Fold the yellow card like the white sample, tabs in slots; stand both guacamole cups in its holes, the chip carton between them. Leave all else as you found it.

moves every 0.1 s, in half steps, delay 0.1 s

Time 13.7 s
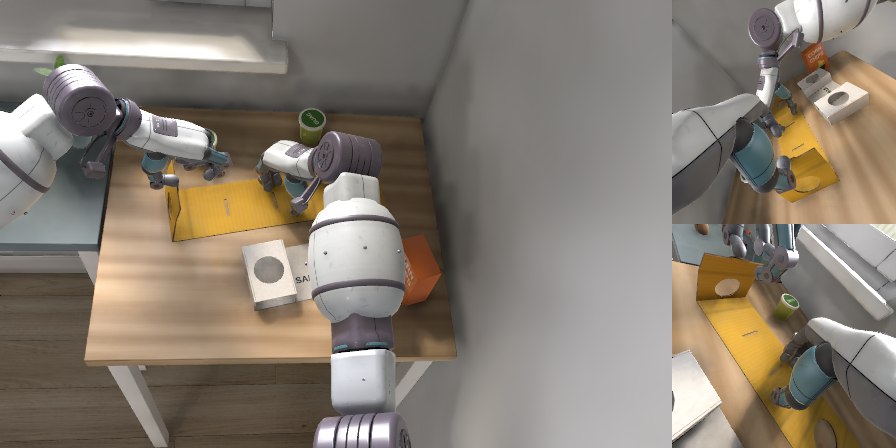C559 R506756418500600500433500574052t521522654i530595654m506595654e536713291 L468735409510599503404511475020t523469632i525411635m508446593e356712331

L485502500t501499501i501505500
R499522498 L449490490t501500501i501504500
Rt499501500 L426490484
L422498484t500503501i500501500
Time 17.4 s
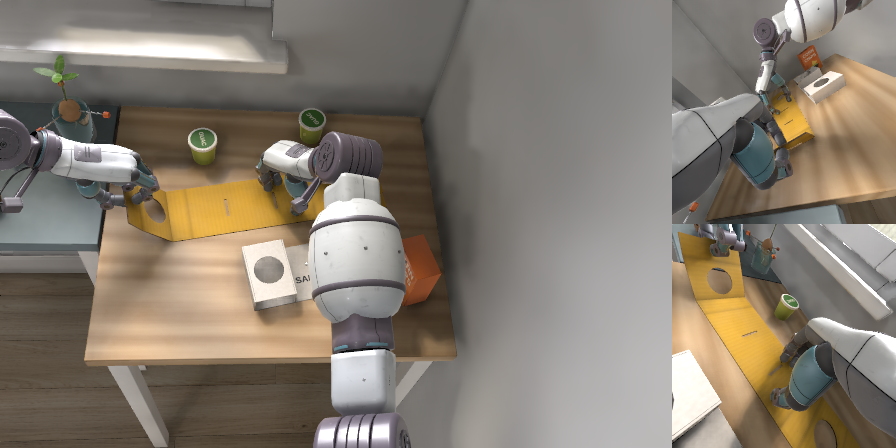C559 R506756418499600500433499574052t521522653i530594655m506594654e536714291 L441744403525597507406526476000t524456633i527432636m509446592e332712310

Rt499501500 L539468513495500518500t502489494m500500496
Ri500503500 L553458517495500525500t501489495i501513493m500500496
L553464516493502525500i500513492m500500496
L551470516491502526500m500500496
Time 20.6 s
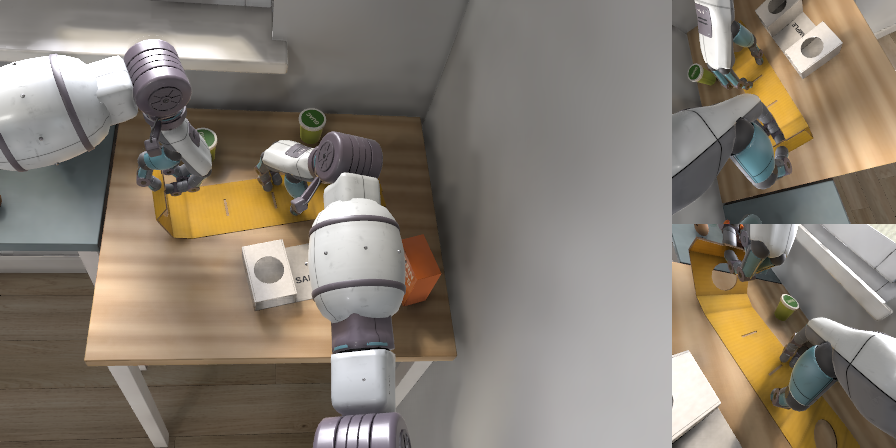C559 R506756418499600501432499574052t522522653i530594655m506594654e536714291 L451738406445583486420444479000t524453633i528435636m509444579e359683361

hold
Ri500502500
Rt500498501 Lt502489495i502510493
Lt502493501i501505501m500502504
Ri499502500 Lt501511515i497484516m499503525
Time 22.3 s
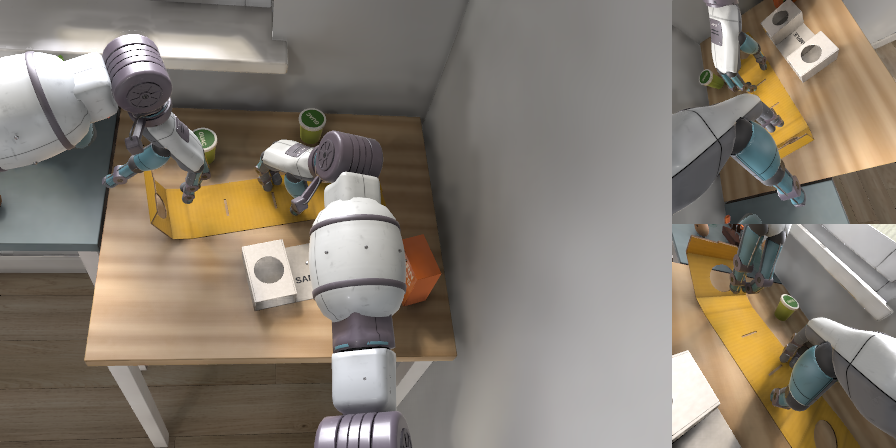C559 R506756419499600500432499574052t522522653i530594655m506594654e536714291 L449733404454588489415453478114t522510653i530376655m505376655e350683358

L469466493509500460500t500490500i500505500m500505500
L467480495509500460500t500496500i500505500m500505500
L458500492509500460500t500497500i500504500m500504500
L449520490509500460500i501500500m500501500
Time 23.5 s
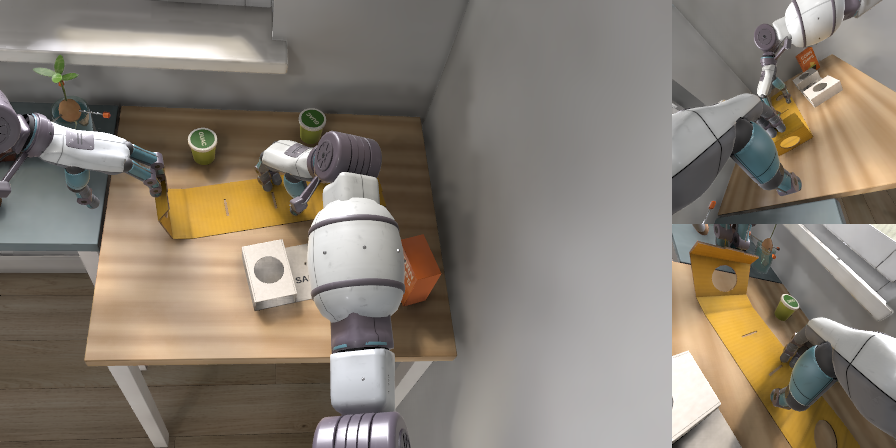C559 R506756419500600500432500574052t521522653i530594655m506594654e536714291 L439735401518598504405519476086t521496654i530389654m506389654e314686328

L563516516501500496500t500501500
L561526517501500496500
L557536516501500496500
Ri500503500 L553540516
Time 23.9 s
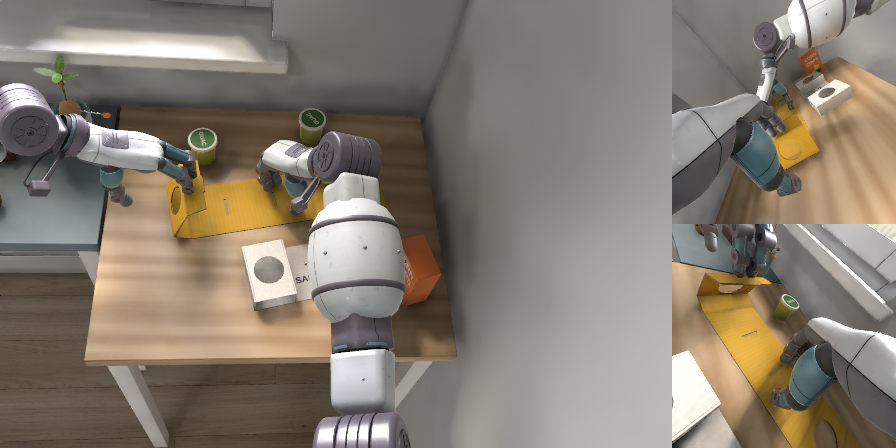C559 R506756419499600500432499574052t521522653i530594655m506594654e536714291 L452738404521598505405521476087t522496653i530388655m506388654e325693332

L544544514503498495500
L534544511502498493500t500498500i500502500m500502500
L521546506504500493500t500496500i500505500m500505500
L512540505503500491500t500497500i500502500m500501500
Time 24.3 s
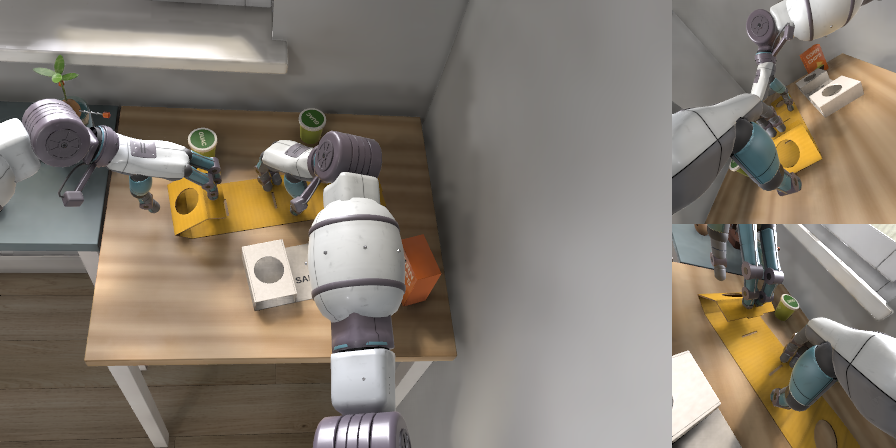C559 R506756418499600500432500574052t521522653i530594654m506594654e536714291 L462746407524597506406525476086t522495653i530389655m506388654e333699333

L505530503502500493500t500497500i500501500
L504518505500500494500t500496500i500503500m500501500
L509508508501500496500
L511508509501500498500t500497500i500503500m500503500
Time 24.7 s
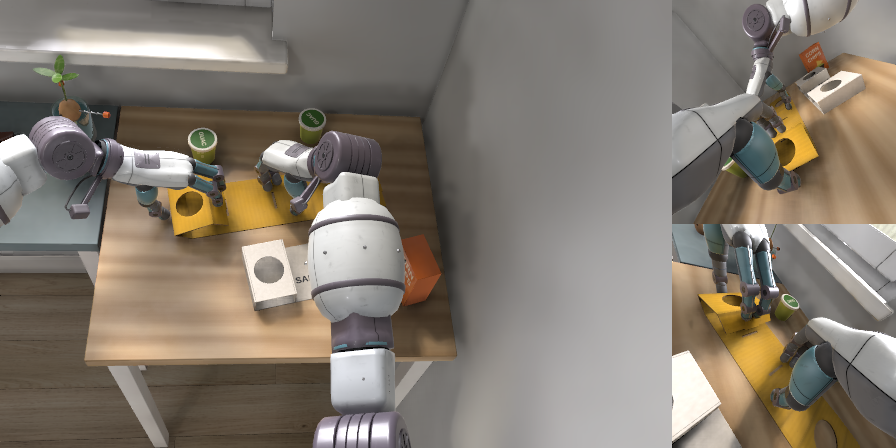C559 R506756418500600500432500574052t521522653i530594654m506594654e536714291 L464751407529595507408530476080t522491653i530391654m506390654e335702330

L516502510501500502500t500501500i500501500
Rt500497501 L520500511498500507500
L528498510496500516500t499501500i500499500
L532498509494500523500t499500500
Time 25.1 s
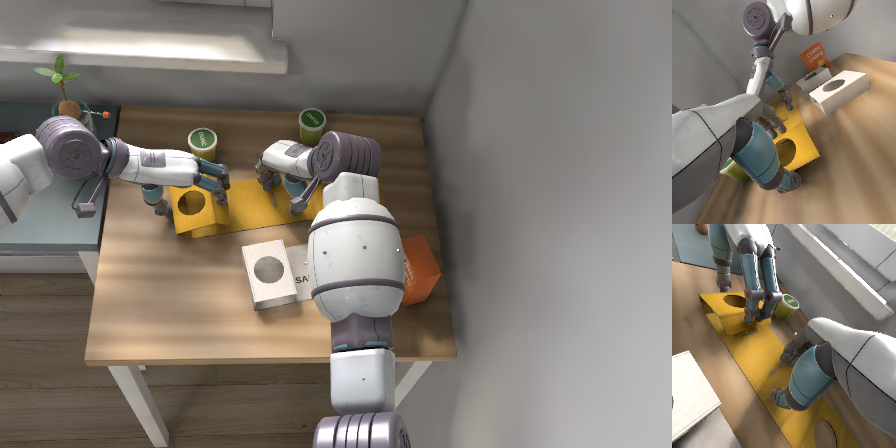C559 R506756418500600500432500574052t521522653i530594654m506594654e536714291 L467752409528596507407528476078t522492653i530394654m506393654e339702334

L534500509492500530500
L532504509491500532500
L523504508494500523500t500497500
L509502503497500511500t500497500i500501500
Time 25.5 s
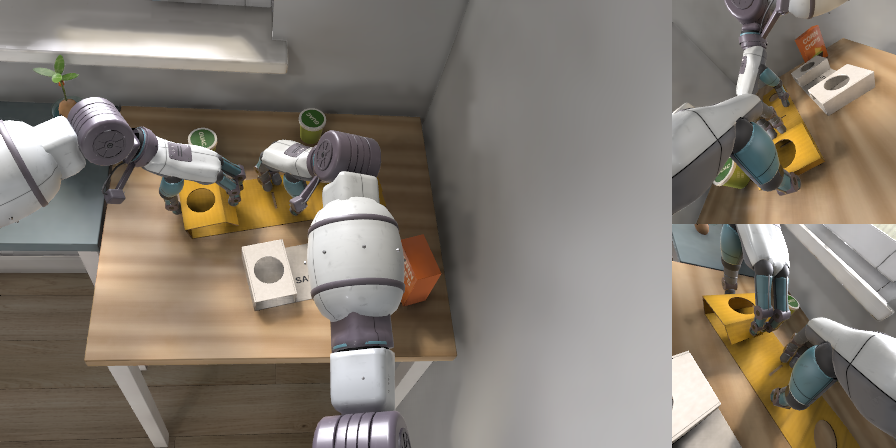C559 R506756419500600500432500574052t521522654i530594654m506594654e536714291 L471752410511599502404511475081t521494653i530393654m506393654e347700341

Rt500497500 Lt500494500i500504500m500502500
hold
hold
Ri500503501
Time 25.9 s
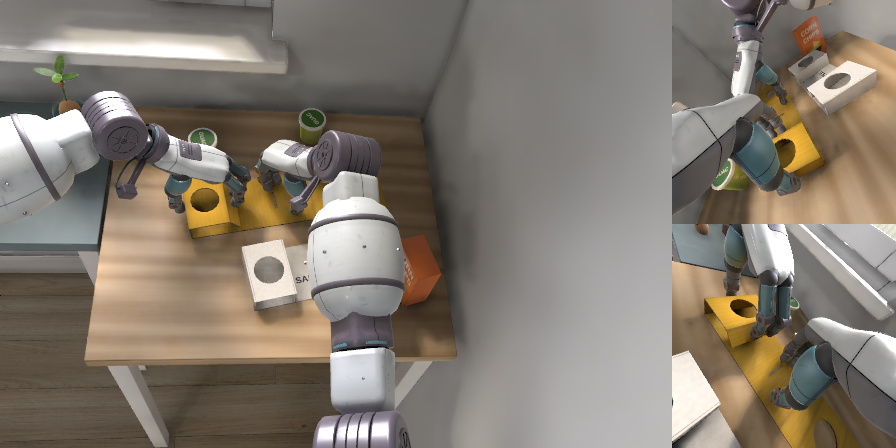C559 R506756419500600500432500574052t521522653i530594654m506594654e536714291 L472752410506600501403506475080t521494653i530394654m506393654e350700343

Lt500496500i500501500m501500500
L507502504499500504500t500498500m501500500
L512504505497500509500t500500501i500499500m500499500
L512506505497500509500t500501500
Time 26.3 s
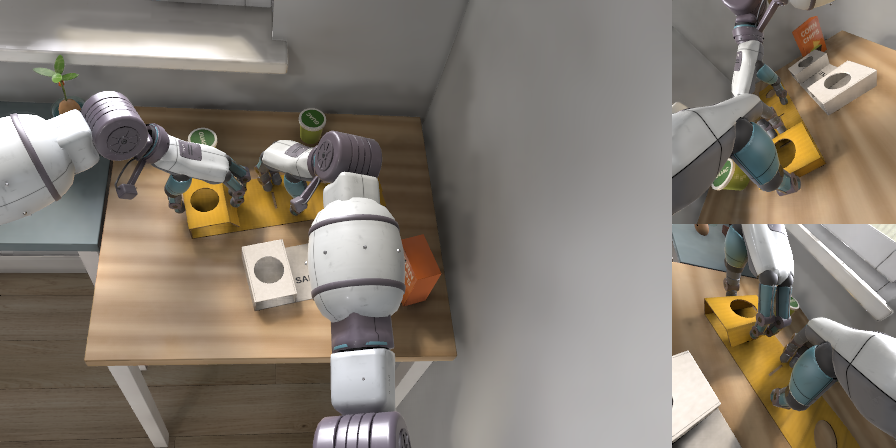C559 R506756419499600500432499574052t521522653i530594655m506594654e536714291 L473752410505600501403505475081t521495653i530394654m506394654e351700344

L507508502497498505500
L502510501i500499500m500499500
L500510500500498500500
L502510499500498500500t500497500
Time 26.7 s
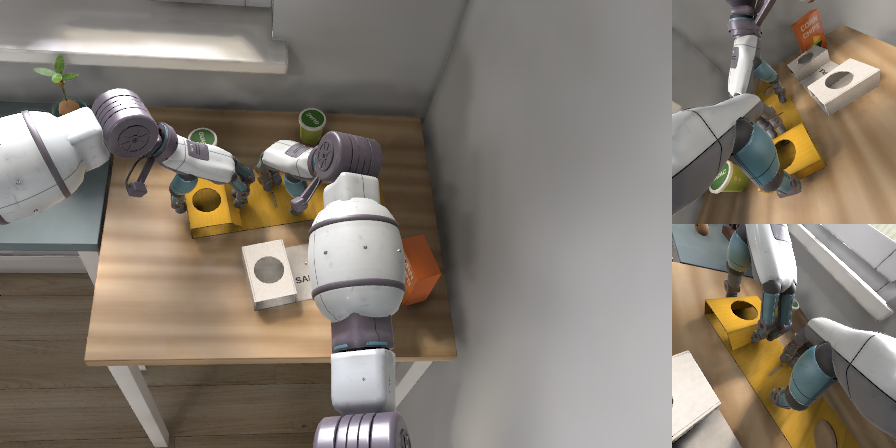C559 R506756419499600500432499574052t521522653i530594655m506594654e536714291 L473753410502600500403501474084t521498653i530394654m506393654e353700345

L502510501500496500500
L502508501t501497500
hold
hold
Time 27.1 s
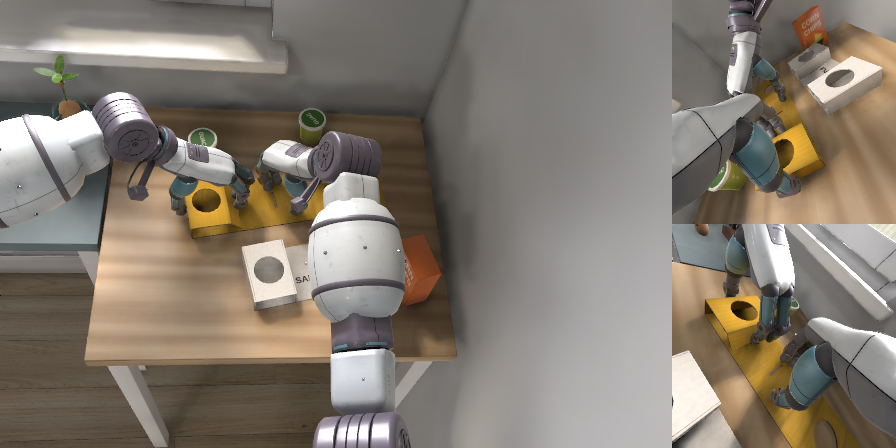C559 R506756418499600500432499574052t521522653i530594655m506594654e536714291 L473754410501600500404501472084t520497652i530393654m506392654e353700344

L498504501t502494501i500501500
L494504500t501488501i500506500m500503500
L494504500t502482501i500511500m500505500
L496504501t502478500i500514500m500508500
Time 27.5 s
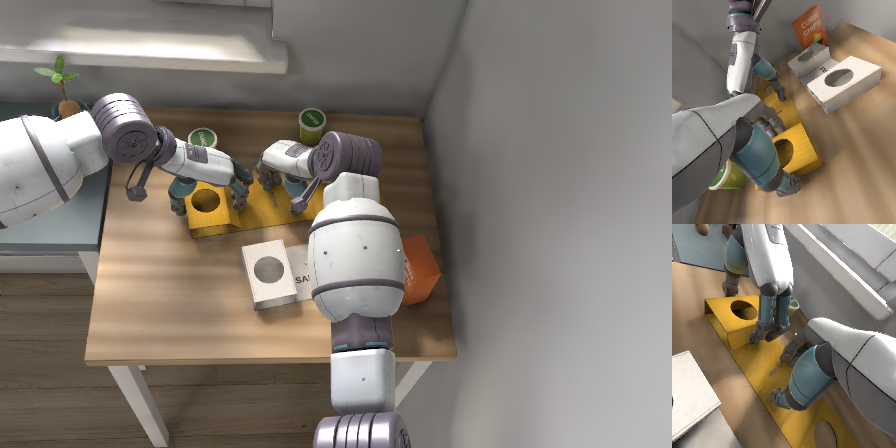C559 R506756418499600500432499574052t521522653i530594655m506594654e536714291 L473754410502600500404502472082t520495653i530393654m506392654e352700343

hold
Ri500504500 Lt502479499i500512499m500506499
Lt501480498i500511499m500505499
Lt501479498
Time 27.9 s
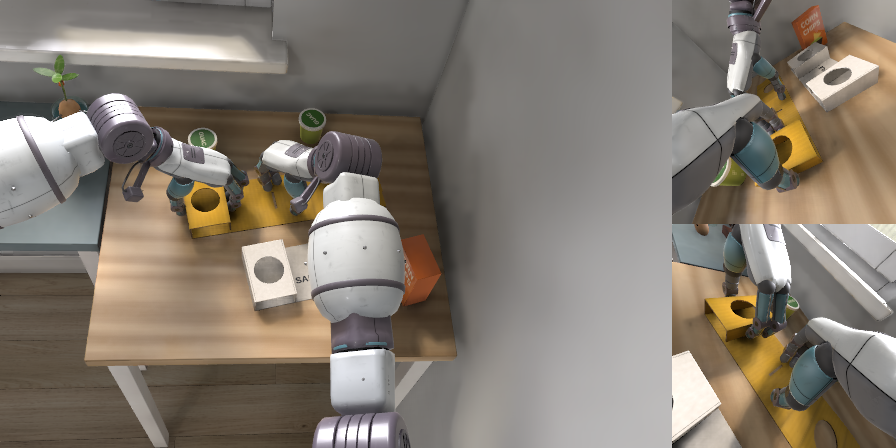C559 R506756418499600500432499574052t521522653i530594655m506594654e536714291 L472754410501600500404501472070t521489653i530400655m506398654e351700343

L503504503500500500500
Lt502480499
L503506503t501482499i499510499m500504500
L503508503t501483499i499509499m500503500
L503510503t501484499i500508499
Lt501485499i500507499
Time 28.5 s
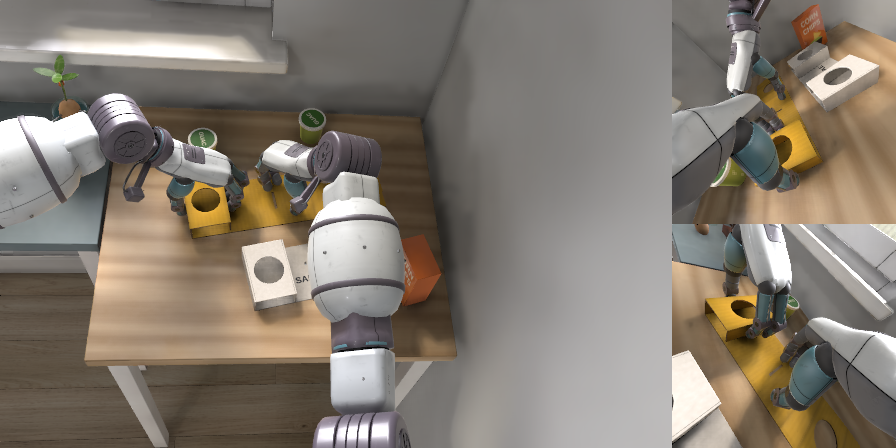C559 R506756418500600500432500574052t521522653i530595654m506594654e536714291 L472754410501600500404501472069t520489653i530400655m506399654e351700343

Rt501496500 Lt501486500m500502500
Ri500503501 Li500506500
Lt501487500
Lt501485500
L502510501t501477498i499512499m500505499
Ri501503500 Lt502471497i499516498m500507499
L503512503
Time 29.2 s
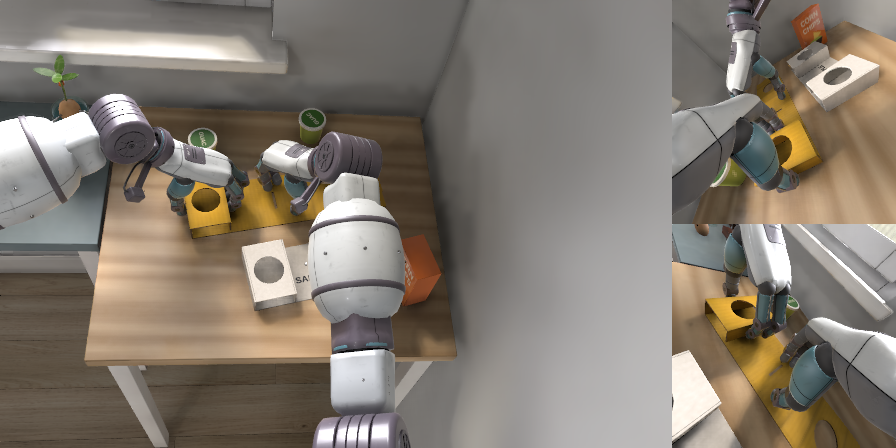C559 R506756418499600501432499574052t521522653i530594655m506594654e536714291 L472754410501600500404501472069t520489653i530401655m506399654e351700343

L503512503t503470497i500518498m500508499
L503514503
hold
Rt501496501i500502501
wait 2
R501500498t501492501i500507501m500505500 L501510504t501485499i500509499m500504499
R501478498t501487500i501512500m500508500 L497506503t500501500i500501500m500501500
R505458503t500487500i501516500m500511500 L477504499499502498500t500499500
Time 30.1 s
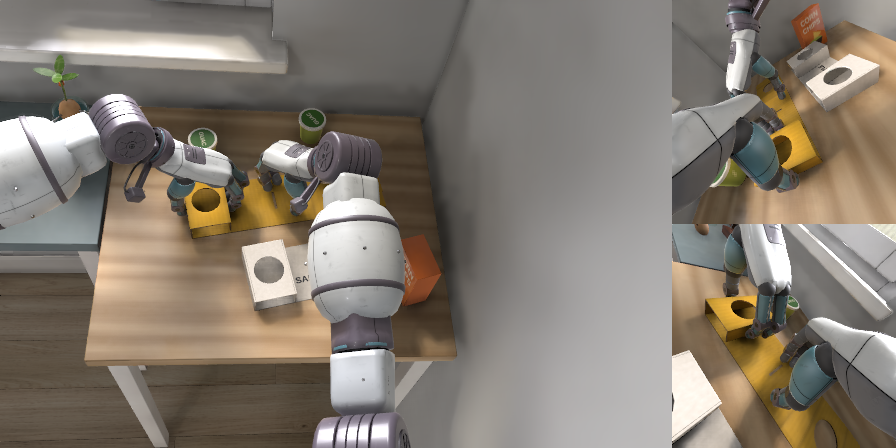C559 R506756418500600500432500574056t522519654i530596655m506595654e536714291 L472754410501600500404501472069t520490653i530401655m506400654e352700343

R511444507i500510499m500511500 L452504493500504500500i500501500m500501500
R525448505t499494499i499506499m500510500 L434506490500506500500t501494500i500502500m500501500
R537452506t500497500 L433506487499508498500t501491500i500505500m500502500
R556454512t500498500i500501500 L435506486499506498500t501487500i500507500m500503500
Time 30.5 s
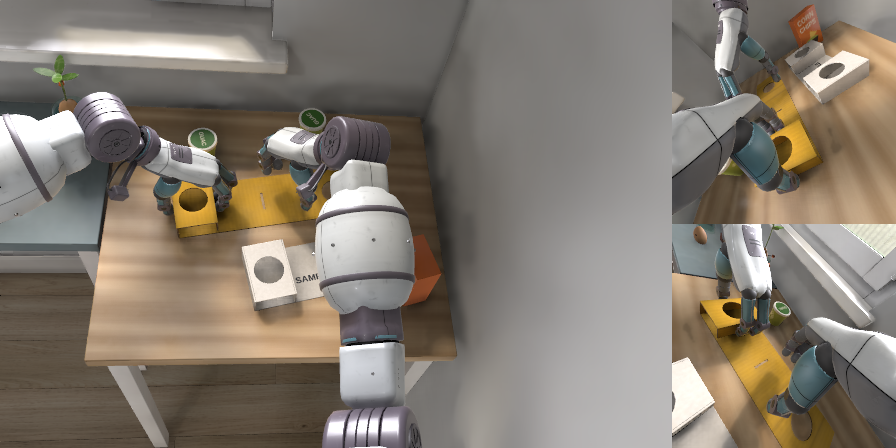C559 R509744419500600500433500574085t521506653i530611654m506610654e541710293 L463754409501600501403501475071t520491653i530400655m506399654e342698340

R563460516 L438506487498506501500t501488500
R545478511 L438506487498506501500m500504499
L436506490498506501500i500508499
L436506488498506501500
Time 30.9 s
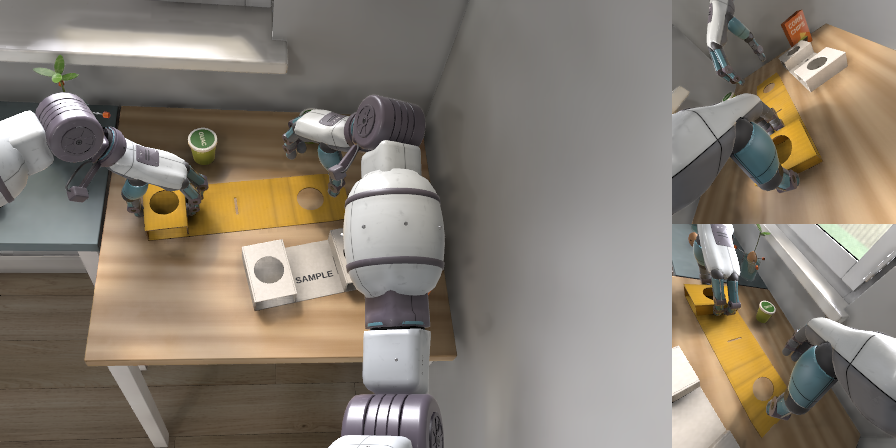C559 R520736422500600500433500574087t521504653i530612654m506612654e545706296 L452754407501600501402502479070t521490653i530400655m506399655e334695338

L440506487498506501500t501492500i500506499m500503499
L460506493t500497500i500502500m500501500
Lt500501500i500499500m500499500
R502506499
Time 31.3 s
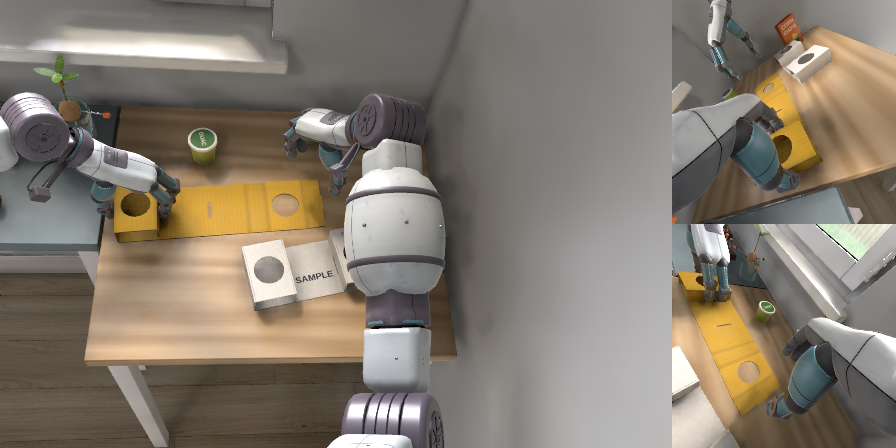C559 R519736422500600500432500574087t521504653i530612654m506612654e545706296 L440754405502600500402502483070t521490653i530400655m506399654e325691334

Lt500501500i500499500m500499500
L499504498i500499500m500499500
Lt500503500i500497500m500497500
Lt500506500i500492500m500493500
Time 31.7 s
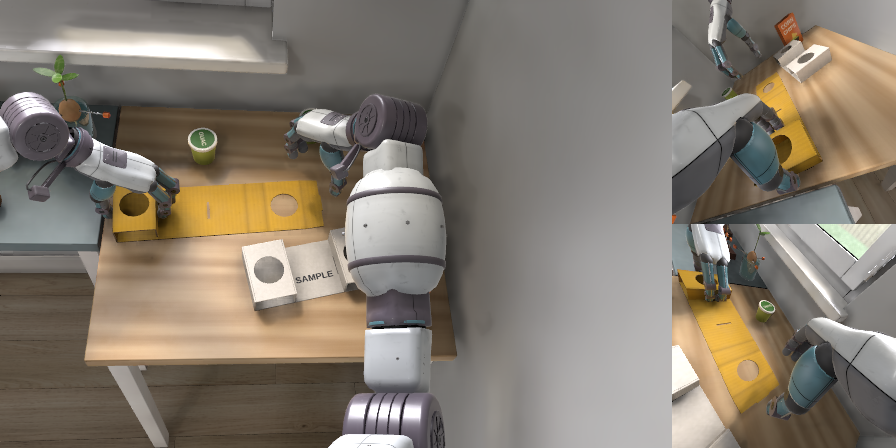C559 R519737422500600500432500574087t521504653i530612654m506612654e545706296 L440755405501600500402501483074t521492653i530398655m506397654e325691334

Lt500504500
Lt501500500
hold
hold
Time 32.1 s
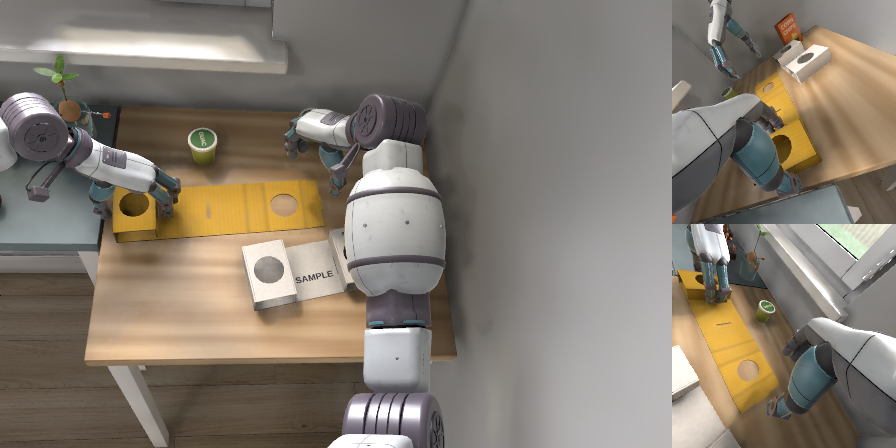C559 R519737422500600500432500574087t521504653i530612654m506612654e545706296 L440755405501600500402501483084t521495653i530390655m506391654e325691334

hold
Lt500499500
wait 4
R499504498 L499500498e497492503
hold
hold
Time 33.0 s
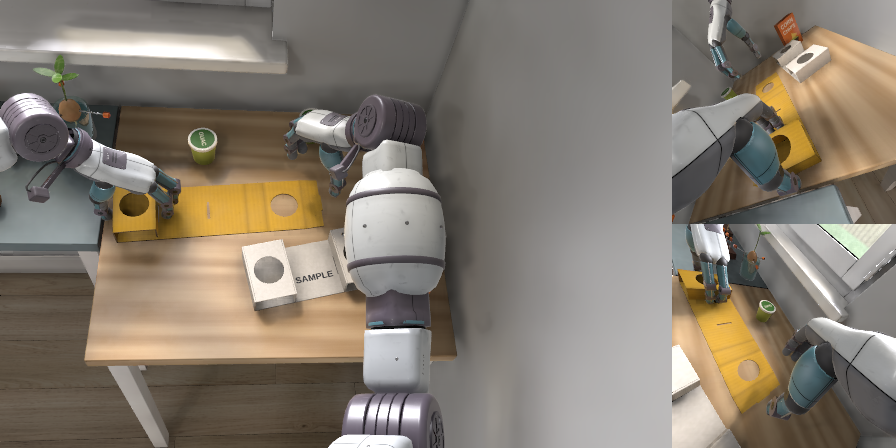C559 R519737421500600500432500574087t521504653i530612654m506612654e545706296 L440755404501600500402501483083t521494653i530390655m506390654e325691334

L499502498
R500504500
hold
Rt500498500i499502501m500493499
